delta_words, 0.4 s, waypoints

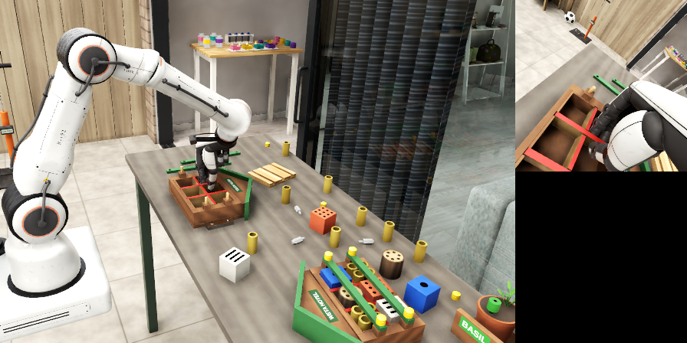R -125 669 1269, -1 100 -1, -45 0 89, 3, tips 22 49 176, 34 73 178, 9 73 177, -15 61 79, -31 60 72. Base. Camera 720, 2 44 90, 100 -4 0

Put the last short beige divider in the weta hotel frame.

R down 1 tipaway 0 open 6t500497500i500504500m500504500r500500500l501500500 B500500500
